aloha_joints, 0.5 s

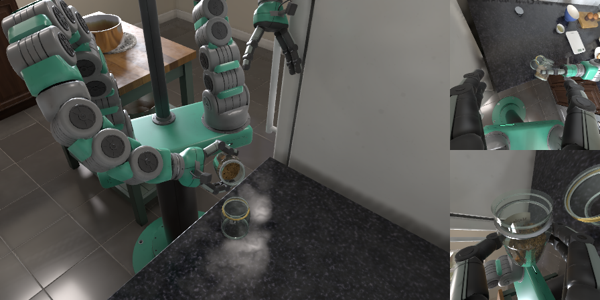R joints 3 5 10 31 50 22 27, 469 28 1047, -4 90 -43, 37 -39 -84, 57, tips 0 -38 145, 12 34 146, -12 38 146. L joints 5 -12 9 29 -2 20 97, 377 184 1246, 59 -24 -77, 1 -95 30, 126, tips 0 75 145, 12 -74 147, -12 -74 147. Camera 1040 -253 1663, -68 32 -66, 43 91 0
[0.087, -0.202, 0.159, 0.513, -0.030, 0.356, 1.695, 1.00, 0.000, 0.075, 0.145, 0.012, -0.074, 0.147, -0.012, -0.074, 0.147, 0.059, 0.094, 0.169, 0.538, 0.881, 0.381, 0.475, 0.45, 0.000, -0.038, 0.145, 0.012, 0.034, 0.146, -0.012, 0.038, 0.146]

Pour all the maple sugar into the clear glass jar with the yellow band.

[0.087, -0.202, 0.159, 0.513, -0.030, 0.356, 1.695, 1.00, 0.000, 0.075, 0.145, 0.012, -0.074, 0.147, -0.012, -0.074, 0.147, 0.075, 0.126, 0.155, 0.529, 0.929, 0.413, 0.620, 0.33, 0.000, -0.011, 0.138, 0.012, 0.012, 0.141, -0.012, 0.017, 0.143]
